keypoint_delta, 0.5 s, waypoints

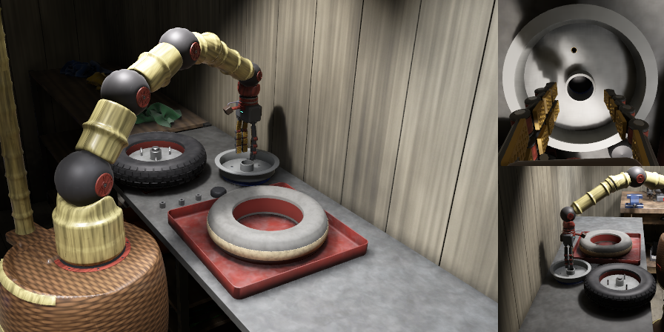R 13 753 1758, 0 100 0, 53 0 -85, 62. Base. Camera 849, 1 42 91, 100 -3 0

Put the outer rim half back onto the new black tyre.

R501549501 B500500500
